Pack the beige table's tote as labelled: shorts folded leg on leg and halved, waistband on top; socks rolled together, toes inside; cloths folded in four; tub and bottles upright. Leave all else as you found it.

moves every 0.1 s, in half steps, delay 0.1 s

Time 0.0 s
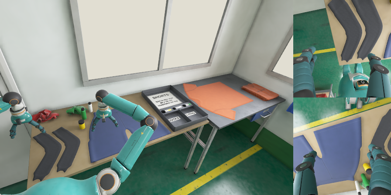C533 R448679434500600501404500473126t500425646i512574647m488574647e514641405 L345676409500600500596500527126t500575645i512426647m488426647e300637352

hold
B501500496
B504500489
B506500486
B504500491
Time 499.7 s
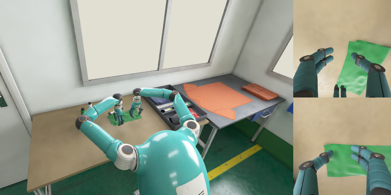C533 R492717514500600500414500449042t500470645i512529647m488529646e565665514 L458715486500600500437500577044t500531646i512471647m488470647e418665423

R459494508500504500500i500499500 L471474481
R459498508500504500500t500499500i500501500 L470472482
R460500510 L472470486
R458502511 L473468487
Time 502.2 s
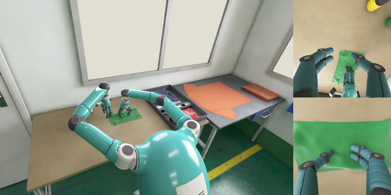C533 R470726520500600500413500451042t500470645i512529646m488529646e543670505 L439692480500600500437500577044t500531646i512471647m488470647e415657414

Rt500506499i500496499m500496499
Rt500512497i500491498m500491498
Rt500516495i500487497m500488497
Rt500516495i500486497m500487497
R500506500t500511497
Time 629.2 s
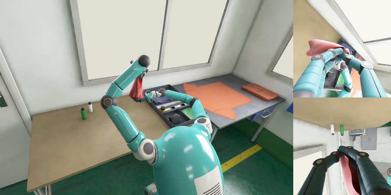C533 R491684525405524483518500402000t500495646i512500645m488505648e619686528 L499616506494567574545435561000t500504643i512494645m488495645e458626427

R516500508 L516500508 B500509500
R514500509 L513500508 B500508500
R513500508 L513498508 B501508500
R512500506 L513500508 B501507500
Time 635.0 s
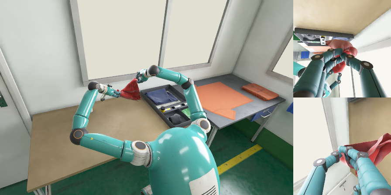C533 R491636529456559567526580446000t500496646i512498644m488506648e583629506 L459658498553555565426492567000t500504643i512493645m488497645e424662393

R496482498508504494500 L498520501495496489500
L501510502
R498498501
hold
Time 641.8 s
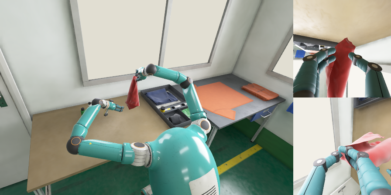C533 R491633529459558571528582450000t500496646i512498644m488506648e581627503 L461686496551557564422500562032t500525646i512476647m488476647e422668386

hold
hold
hold
hold
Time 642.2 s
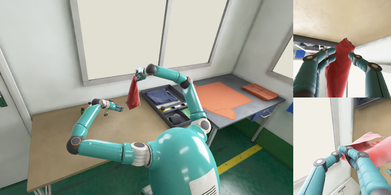C533 R491633529459558571528582450000t500496646i512498644m488506648e581627503 L461686496551557564422500562032t500525646i512476647m488476647e422668386

hold
hold
hold
hold
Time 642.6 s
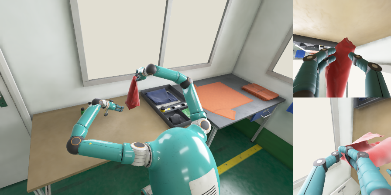C533 R491633529459558571528582450000t500496646i512498644m488506648e581627503 L461686496551557564422500562032t500525646i512476647m488476647e422668386

hold
hold
hold
hold
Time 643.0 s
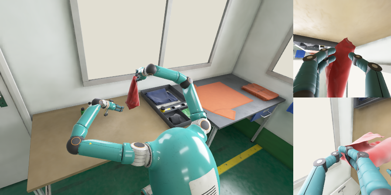C533 R491633529459558571528582450000t500496646i512498644m488506648e581627503 L461686496551557564422500562032t500525646i512476647m488476647e422668386

hold
hold
hold
hold
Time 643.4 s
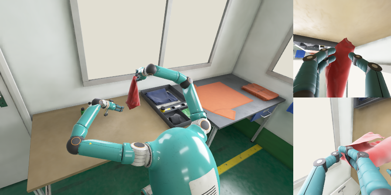C533 R491633529459558571528582450000t500496646i512498644m488506648e581627503 L461686496551557564422500562032t500525646i512476647m488476647e422668386

hold
hold
hold
hold
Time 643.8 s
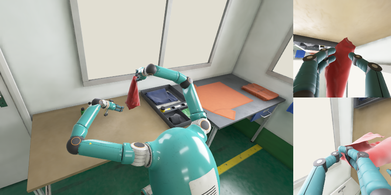C533 R491633529459558571528582450000t500496646i512498644m488506648e581627503 L461686496551557564422500562032t500525646i512476647m488476647e422668386

hold
hold
hold
hold
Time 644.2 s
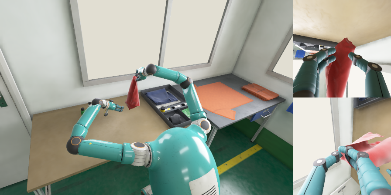C533 R491633529459558571528582450000t500496646i512498644m488506648e581627503 L461686496551557564422500562032t500525646i512476647m488476647e422668386

hold
hold
hold
hold
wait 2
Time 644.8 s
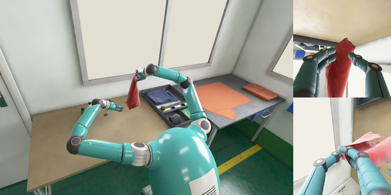C533 R491633529459558571528582450000t500496646i512498644m488506648e581627503 L461686496551557564422500562032t500525646i512476647m488476647e422668386

hold
hold
hold
hold
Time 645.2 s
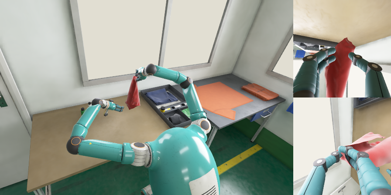C533 R491633529459558571528582450000t500496646i512498644m488506648e581627503 L461686496551557564422500562032t500525646i512476647m488476647e422668386

hold
L504498502501506502500
L509494506501512502500t500499500i500501500m500501500
L516492508500518500500
L520490510500522500500t500498499m500502499
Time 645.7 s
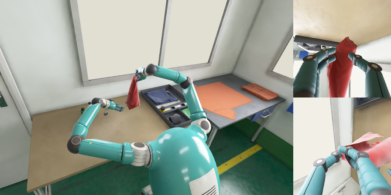C533 R491633529459558571528582450000t500496646i512498644m488506648e581627503 L463685497556557560427499568031t500524646i512476647m488476647e422669389

L521490512500524500500t500499500i500501500
L521488512500526500500t500499500i500501500
L521488512500526500500i500501500e505504548
L521488512500526500500
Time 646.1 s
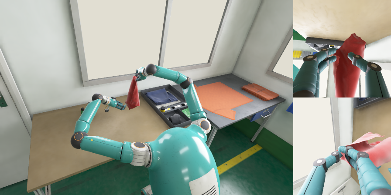C533 R491633528459558571528582450000t500496646i512498644m488506648e582627503 L468683499566557548442499581028t500523646i512477647m488478646e423671400

L521490512500524500500t500499500i500501500m500501501
L521492512500524500500i500501500
L516490508500518500500m500501500
L509494506498510501500
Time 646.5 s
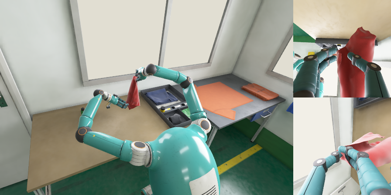C533 R491633529459558571528582450000t500496646i512498644m488506648e582627504 L473680501574557536456499590027t500522646i512478647m488479647e425672409

L504498502
L503500500500502500500
hold
L500500500
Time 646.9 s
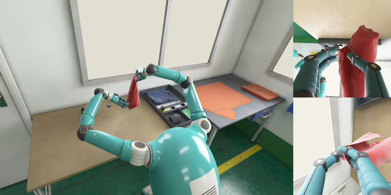C533 R491633529459558571528582450000t500496646i512498644m488506648e582627504 L473680501574558534459500591026t500522646i512478647m488479646e425672411

hold
L504500502500504500500
L508498507500508500500
L514498512500510500500
L518498511500514500500
